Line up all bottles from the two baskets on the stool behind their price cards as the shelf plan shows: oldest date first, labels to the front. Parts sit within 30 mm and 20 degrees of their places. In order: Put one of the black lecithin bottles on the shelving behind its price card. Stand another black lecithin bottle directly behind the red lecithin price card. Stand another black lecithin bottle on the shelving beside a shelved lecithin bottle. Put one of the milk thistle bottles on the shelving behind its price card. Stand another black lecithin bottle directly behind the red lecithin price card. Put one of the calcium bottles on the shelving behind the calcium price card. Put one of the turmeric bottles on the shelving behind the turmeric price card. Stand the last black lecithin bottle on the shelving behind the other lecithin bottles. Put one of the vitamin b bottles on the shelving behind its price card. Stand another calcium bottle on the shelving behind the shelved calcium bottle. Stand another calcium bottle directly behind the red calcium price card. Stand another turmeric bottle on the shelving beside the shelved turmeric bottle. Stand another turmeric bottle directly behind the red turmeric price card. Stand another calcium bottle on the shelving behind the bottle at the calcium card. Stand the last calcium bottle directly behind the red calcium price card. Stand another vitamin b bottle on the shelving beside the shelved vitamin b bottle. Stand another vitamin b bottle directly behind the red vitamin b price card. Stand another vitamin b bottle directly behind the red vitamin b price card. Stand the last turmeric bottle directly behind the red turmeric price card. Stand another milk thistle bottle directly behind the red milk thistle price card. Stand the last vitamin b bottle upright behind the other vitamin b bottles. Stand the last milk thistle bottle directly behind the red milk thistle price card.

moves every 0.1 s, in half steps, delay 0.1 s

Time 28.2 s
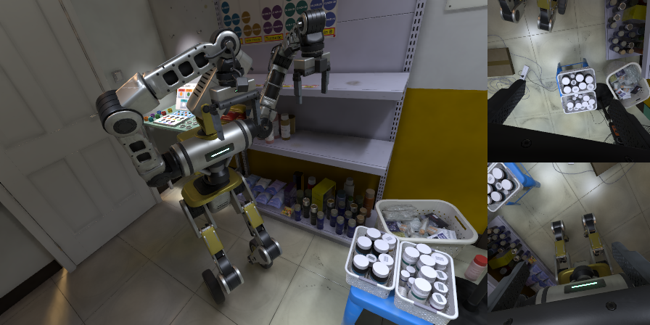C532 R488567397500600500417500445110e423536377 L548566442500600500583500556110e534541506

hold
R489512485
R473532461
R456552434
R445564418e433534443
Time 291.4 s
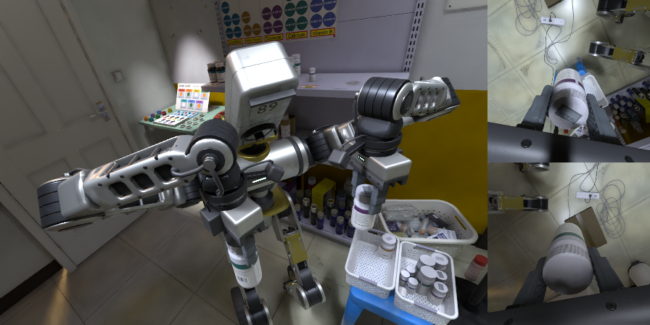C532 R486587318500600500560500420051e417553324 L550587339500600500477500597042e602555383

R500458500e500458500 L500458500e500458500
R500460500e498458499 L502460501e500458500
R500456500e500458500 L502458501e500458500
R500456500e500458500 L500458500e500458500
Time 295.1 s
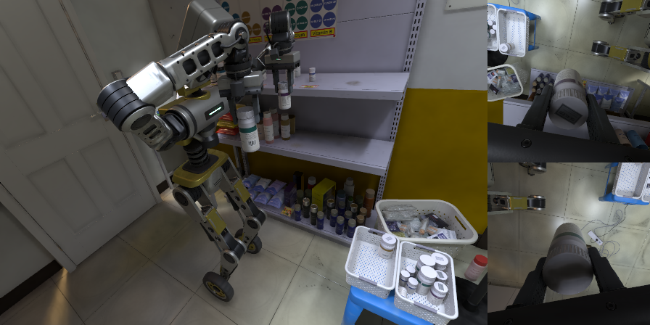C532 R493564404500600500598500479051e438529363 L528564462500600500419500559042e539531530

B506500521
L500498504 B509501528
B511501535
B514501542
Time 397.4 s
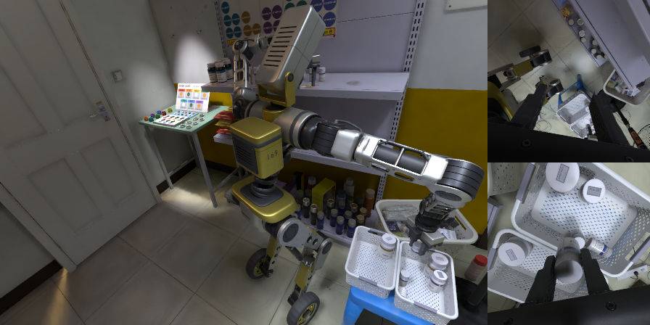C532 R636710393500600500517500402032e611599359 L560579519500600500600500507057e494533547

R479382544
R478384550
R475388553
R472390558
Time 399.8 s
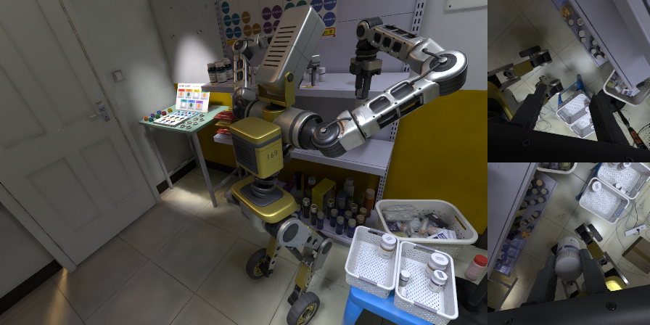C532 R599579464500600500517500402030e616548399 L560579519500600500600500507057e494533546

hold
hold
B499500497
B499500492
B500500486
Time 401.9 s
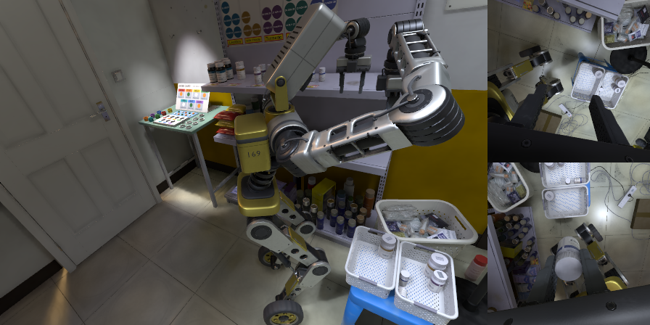C532 R595579408500600500457500410030e574548346 L595579476500600500585501447057e555533538

B500500416
B500500414
B500500413
B500500413
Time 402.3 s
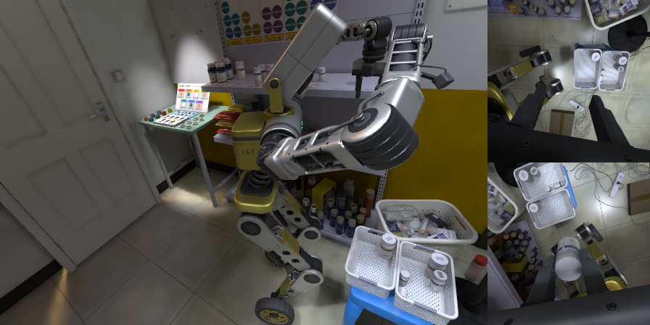C532 R582579385500600500433500426030e540548331 L601579450500600500566501425057e583533519

B500500414
B500500414
B500500415
B500500416
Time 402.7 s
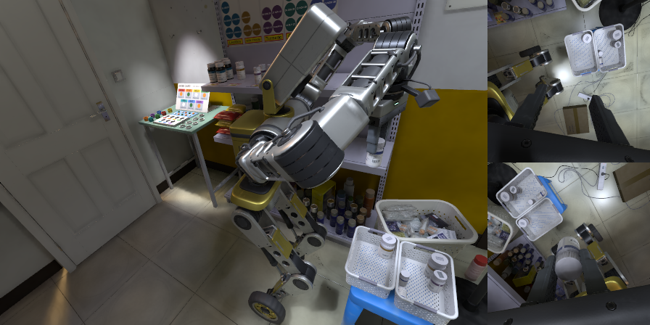C532 R565579369500600500416500446030e511548327 L600579426500600501545501411057e600533498

B500500418
B500500420
B500500423
B500500426
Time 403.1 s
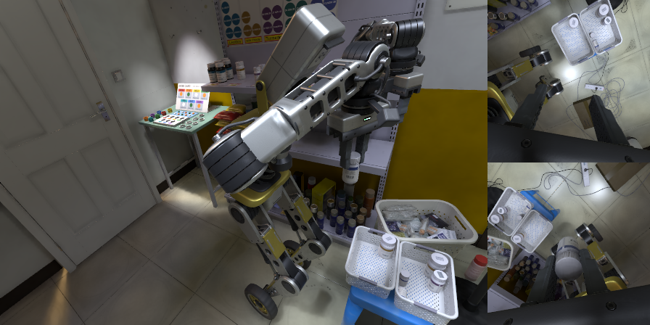C532 R546579358500600500406500467030e483548330 L594579405500600501522501403057e610533475

B500500429
B500500432
B500500436
B500500441
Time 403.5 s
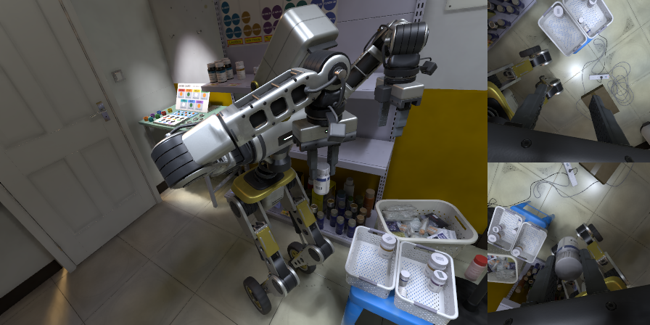C532 R528579353500600500401500487030e461548338 L585579389500600501502501400057e615533454

B500500446
B500500450
B500500455
B500500460
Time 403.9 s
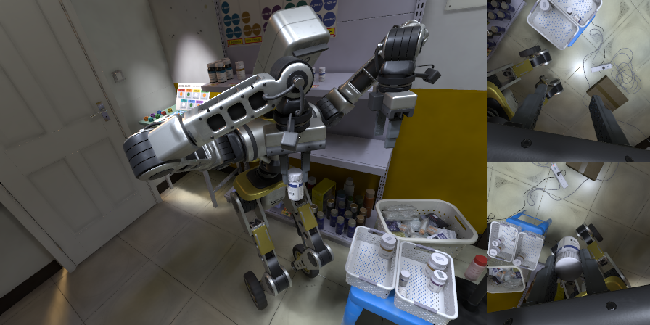C532 R514579351500600500400500502030e446548347 L576579378500600501487501401057e615533438

R502500501 B500500466
B500500471
L502500501 B500500477
B500500483
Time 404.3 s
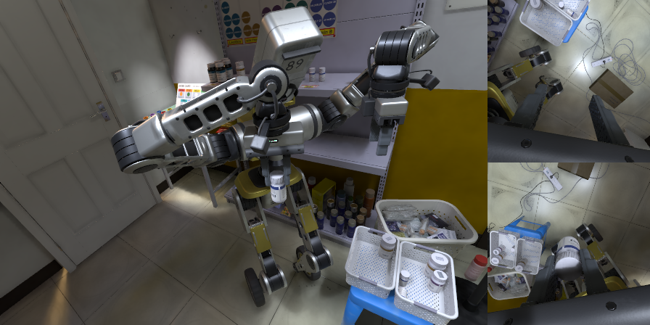C532 R506579351500600500401500511030e438548353 L570579373500600500478500402057e615533428

R502500501 B500500489
hold
hold
hold
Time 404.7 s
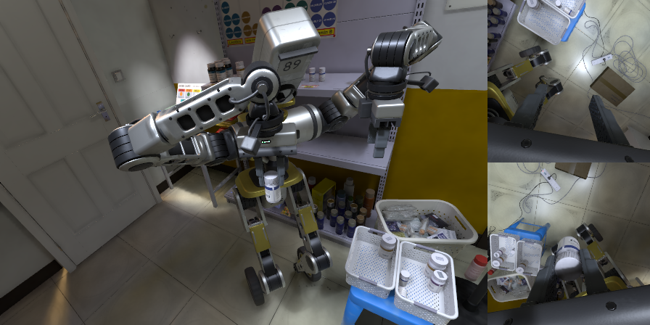C532 R504579351500600500401500513030e436548354 L569579372500600500476500403057e614533426

hold
R500500500500476500500e498490508 L514534502500502500488
R500500500500452500500 L529572507500504500500
R502498501500444500500 L543602511500506500500
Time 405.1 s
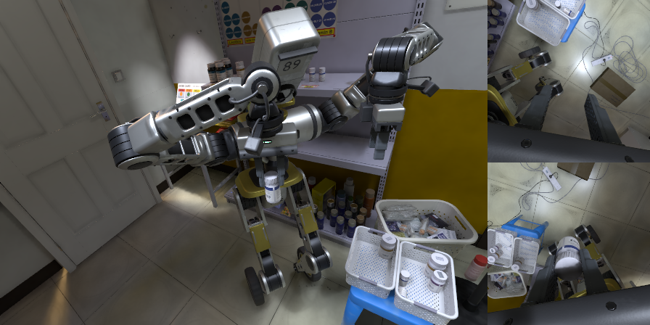C532 R504579351500600500400500496030e436547355 L571586372500600500475500403045e618536427

R500500500500444500500e500500500 L549614511500506500500
R500500500500442500500e498492508 L551620511500508500500
R500500500500442500500 L550620513500508500500
R500500500500442500500e502506494 L548620513500508500500
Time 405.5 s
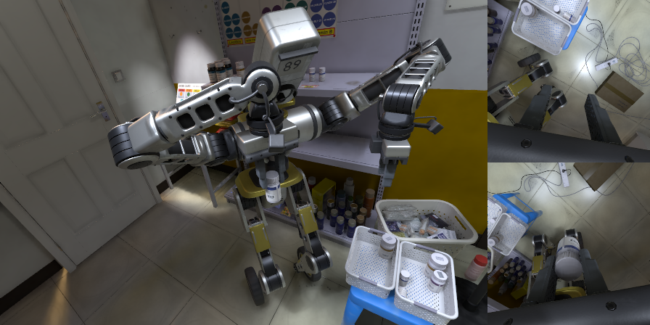C532 R504579351500600500411500455030e436548355 L582612375500600500469500405045e628548430

R500500500500444500500e499496502 L549620511500506500500e543576509
R500500500500444500500 L549620511500506500500e543592509
R500500500500446500500 L551622511498508499500e537594515
R500500500500466500500 L551620511498508499500e528586519
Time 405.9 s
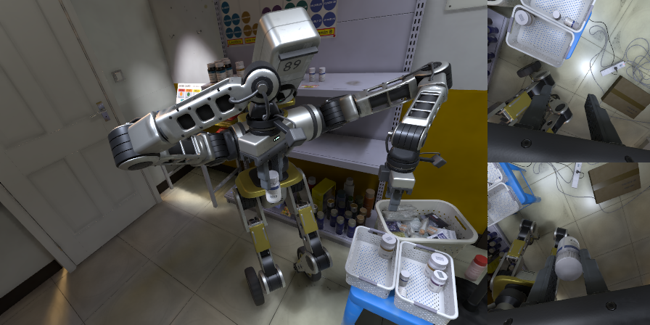C532 R504579351500600500437500423030e436548354 L593638378500600500464500407045e637566432

L548620513500506500500e523580522
L551620511500506500500e514572517
L551620511498508499500e509562517
Re499494504 L551620511498508499500e505554510
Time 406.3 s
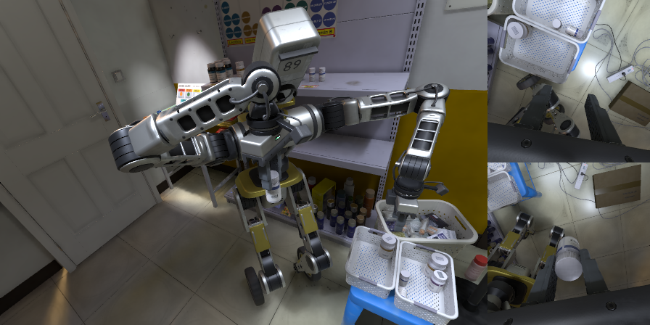C532 R504579351500600500440500420030e436549354 L603664380499600501459500409045e640582436

Re499492504 L551620511498506499500e501552502
L551620511498506499500
L549620511498508499500
R501500498500498500500 L550618509500508500500e492554485
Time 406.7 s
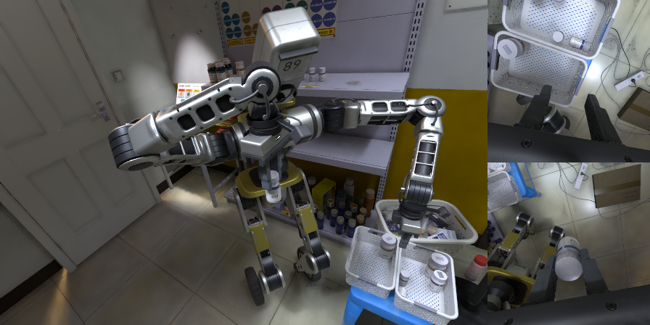C532 R504579351500600500440500420030e436548354 L614690383500600500454500411045e640592435

L549620511500506500500e488556478
R500500500 L549620511498506499500
L550616509498506499500
L544604507498506499500
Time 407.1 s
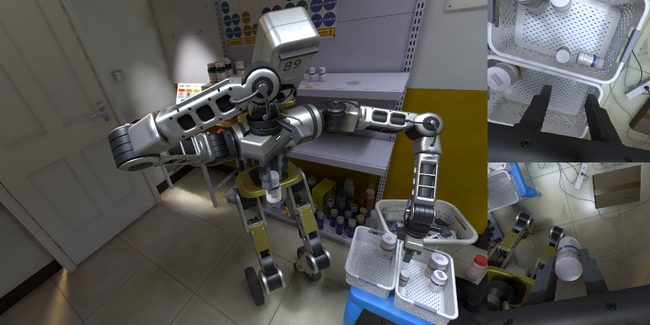C532 R504579351500600500441500419030e436548354 L625716386499600501450500413045e637605429

L536584505
L520548502498502499500
hold
hold
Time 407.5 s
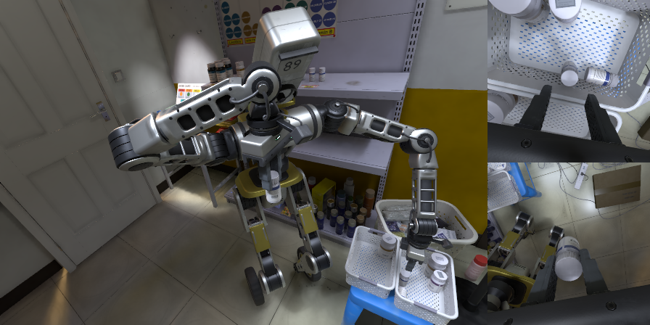C532 R504579351500600500441500419030e436548354 L629728387500600500448500414045e633612426

hold
hold
hold
L500534500501500498500
L500568500
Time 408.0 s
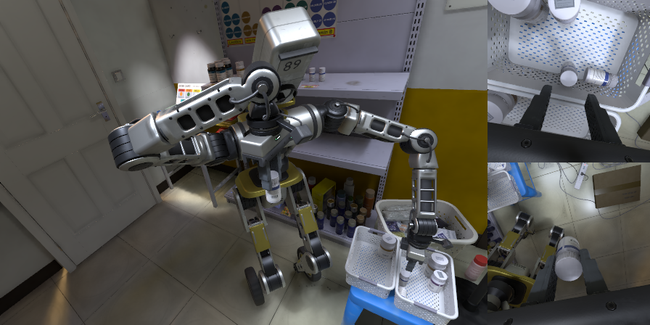C532 R504579351500600500441500419030e436548354 L630728387500600500448500414045e632614425

L500586500
L502582499
L500568500
L500550500
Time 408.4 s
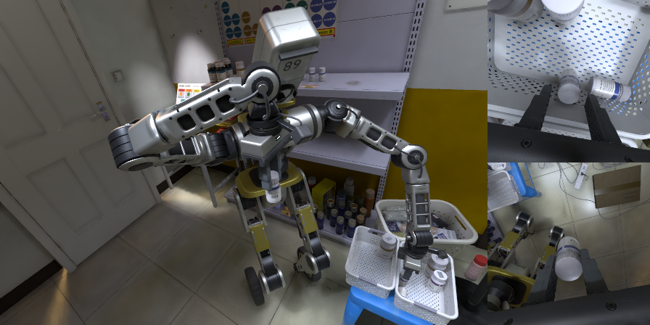C532 R504579351500600500441500419030e436548354 L630746387500600500448500414045e622629421

L500528500
hold
hold
hold
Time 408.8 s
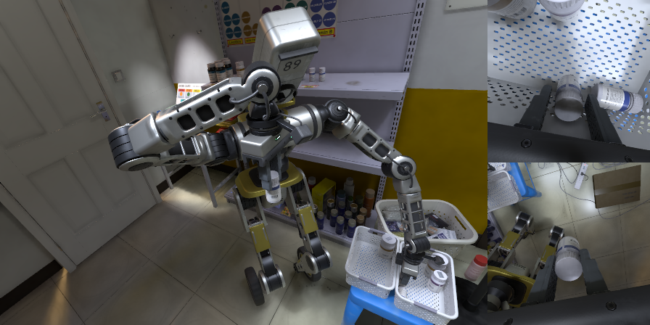C532 R504579351500600500441500419030e436548354 L629751387500600500448500414045e619633421

L502500501500500500460
L502500501500500500460
L499500502502500501468
hold
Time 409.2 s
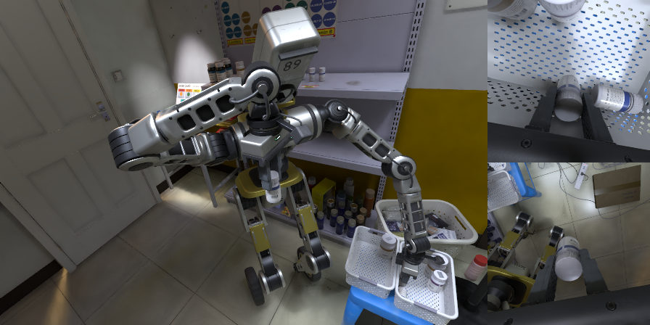C532 R504579351500600500441500419030e436548354 L630751387500600500448500414031e619633421

R500500500500514500500 L501484498
R500500500500538500500 L501458498
R500498500500556500500 L501426498
R500498500500560500500 L500398500500500500500e565402512
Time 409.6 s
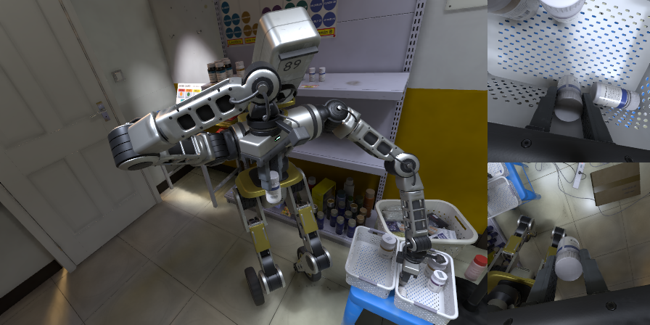C532 R504579351500600500427500431030e436547355 L630745387500600501448501415031e626624422

R500500500500546500500 L499378502
R500500500500522500500 L496370501
R500500500500506500500 L488370498
R500500500 L480372496e531436562
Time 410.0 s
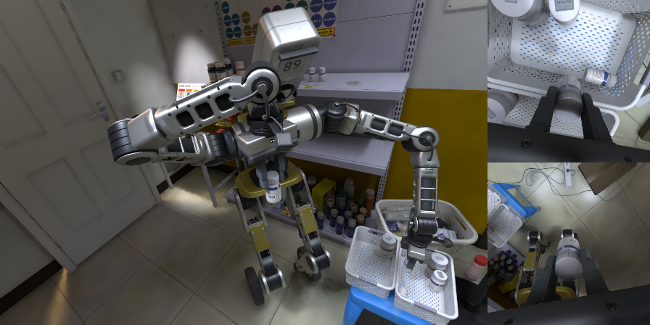C532 R504579351500600500412500453030e436546356 L629722387501600500448500414031e635608427

L473372494
L466374490
L457376489
L452378487
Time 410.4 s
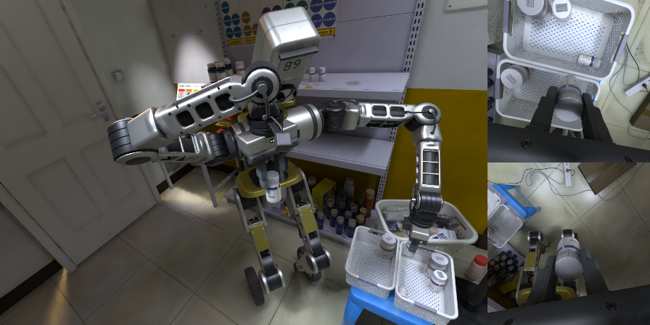C532 R504579351500600500412500453030e436546356 L623692385501600500448500414031e641593441

L448380486
L445382488
Re500500500 L443382487e500468492
L441382486e499462483
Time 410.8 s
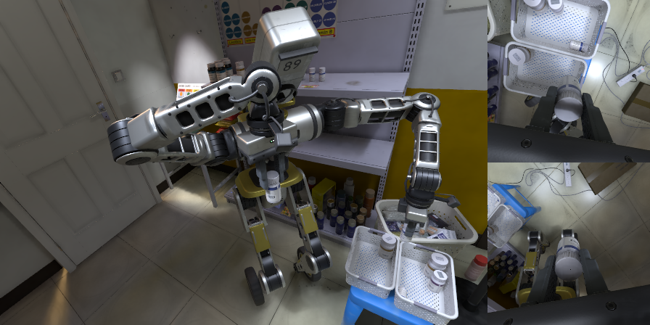C532 R504579351500600500412500453030e436546356 L611666382501600500448500414031e641587443

L440382486
L440382486
L441382486
L441382486
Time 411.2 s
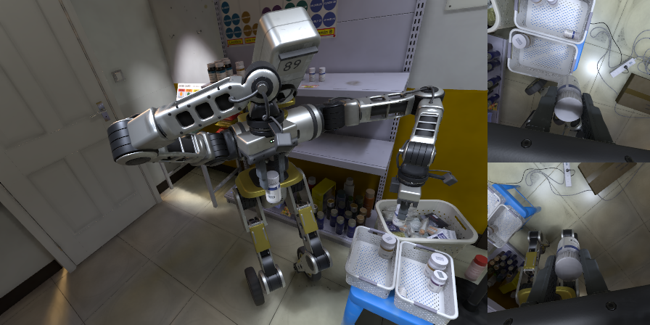C532 R504579351500600500412500453030e436546356 L601644380501600500448500414031e641581439

L440382486e481438452
L440382486e473430450
L441382486
L441384486
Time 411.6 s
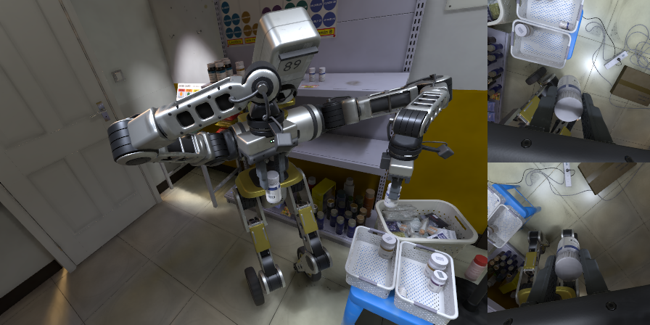C532 R504579351500600500412500453030e436546356 L587616376501600500448501414031e635566426

L441384486
L441384486
L443390487e450436466
L451404489e451438477
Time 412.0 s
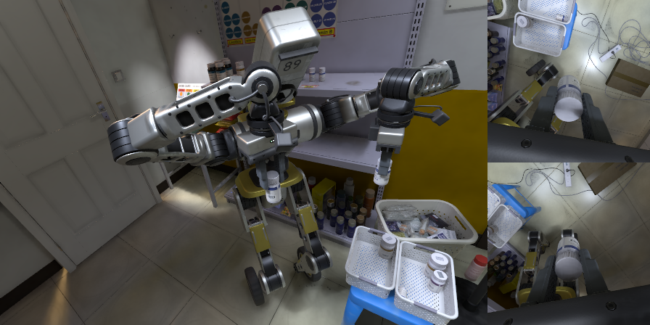C532 R504579351500600500412500453030e436546356 L574591373501600500448501414031e626552417

L465432491e462452488
L485468495e482476497
Le496494501
hold
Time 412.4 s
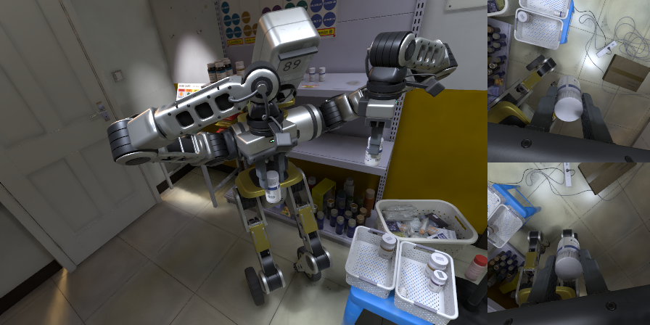C532 R504579351500600500412500453030e436546356 L568579372501600501448501414031e621546415

hold
R500494500 L500496500
R500482500e499478504 L500482500e500482500
R500466500e499462504 L500466500e500466500
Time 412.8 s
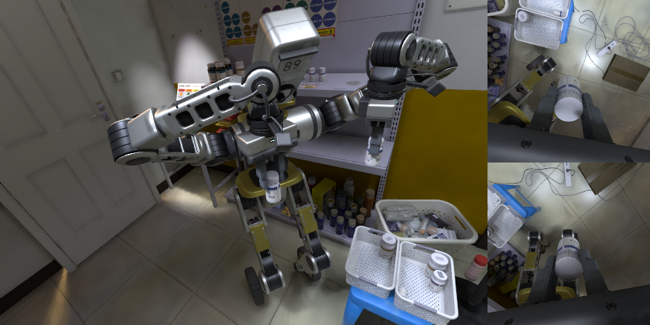C532 R504579351500600500412500453030e436544357 L568578372500600501448501414031e621545416

R499454502e499456502 L500454500e500456500
R499450502e502456501 L500450500e498456499
R500452500e502456501 L500452500e500456500
R500462500e500458500 L500462500e502460501
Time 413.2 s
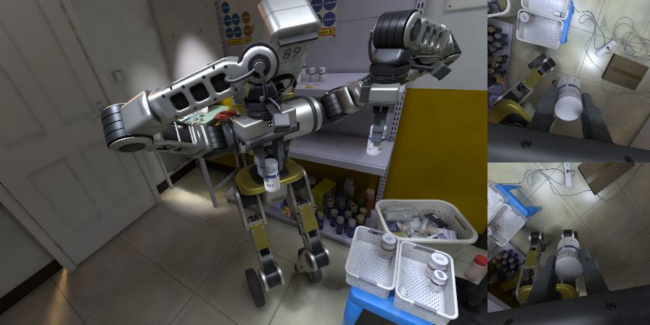C532 R504569351500600500412500453030e436534357 L568568372500600501448501414030e620535416

R500476500e497468497 L500476500e504468501
L500492500
hold
hold
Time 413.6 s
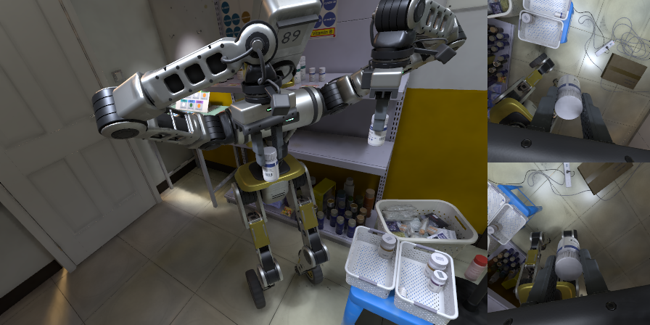C532 R504564351500600500412500453030e435530357 L568564372500600500448501414030e621531416

hold
hold
B497500503
B487500515
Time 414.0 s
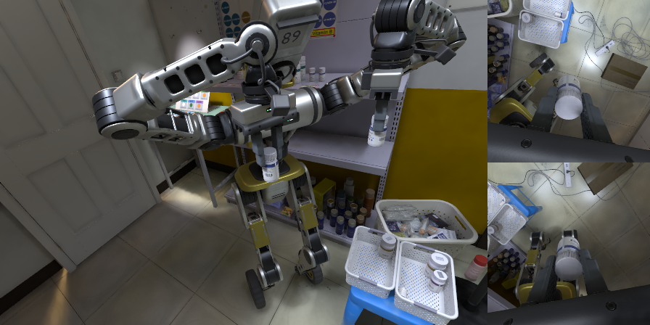C532 R504564351500600500412500453030e436530357 L568564372500600500448501414030e621531416

B471499532
R502498507 B457498547
B447497557
L500498504 B443497562
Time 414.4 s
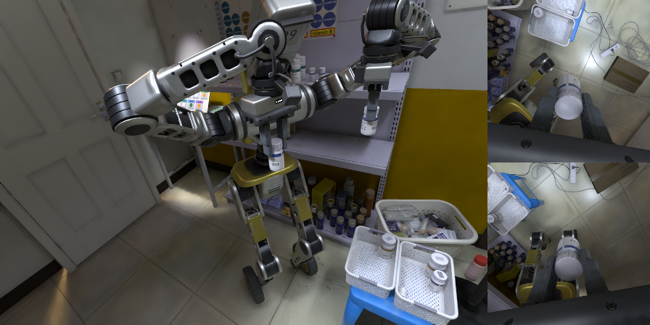C532 R510564367500600500418500442030e441530363 L571564395500600501460501409030e617531445

B445497561
B452498554
B464498541
B478499525
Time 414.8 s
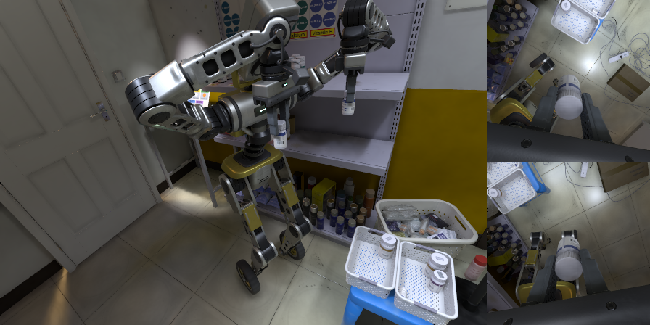C532 R514564388500600500429500430030e447530373 L570564426500600500475500403030e607531482

L500502493
R500502493 B501500505
B504500509
R500500500 B503500517
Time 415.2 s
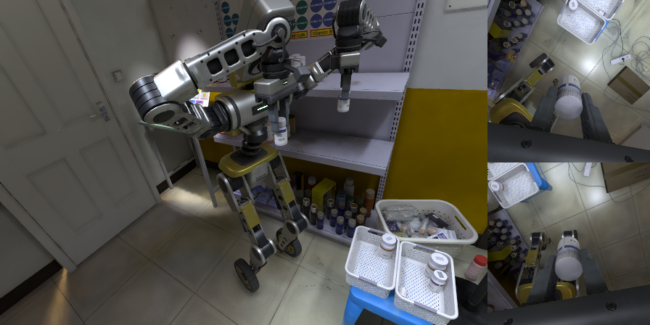C532 R516565388500600500431500428030e449531372 L570564428500600501478501403030e606531486

B502500524
B503500530
B504501536
B504501542
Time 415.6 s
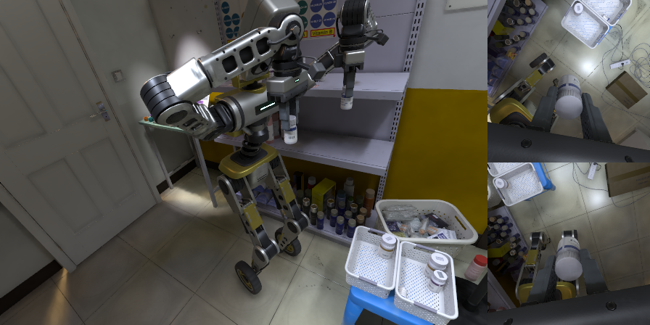C532 R522564390500600500436500423030e455530369 L574564433500600501485501401030e606531492

L502500501 B505500547
R501498501 B506500552
B507500557
B507501562
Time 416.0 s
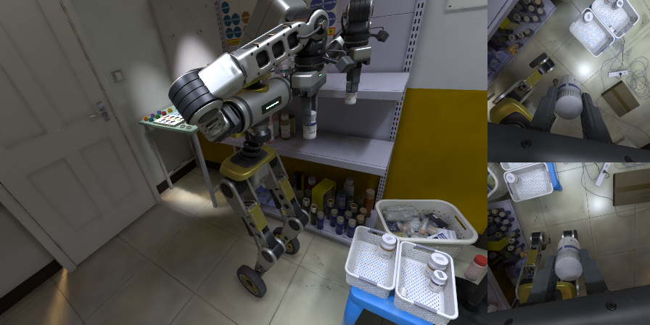C532 R539564394500600500450500414030e478530362 L582564445500600501501501400030e603531510

B507501567
B508500571
B509500574
L500500500 B509501577
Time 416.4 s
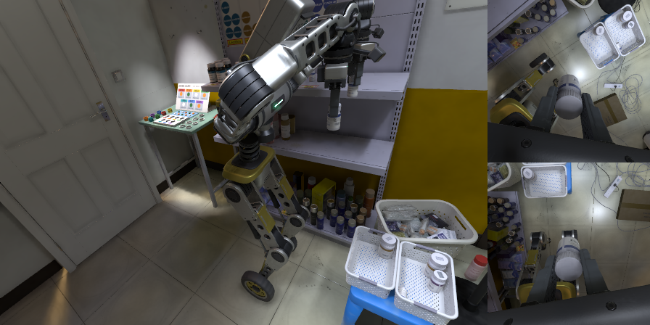C532 R557564403500600500469500405030e504530359 L589564462500600500522500403030e596531530

R501500502 B509501580
B509501582
B510501584
B510501585
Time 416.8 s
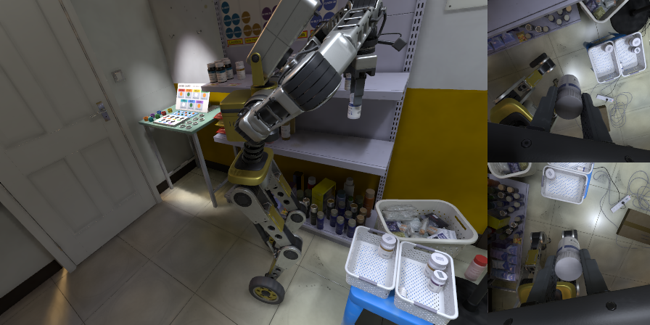C532 R574564416500600500490500401030e528530361 L593564480500600500542500409030e587531546

B510500586
B510500586
B510501586
B510501585
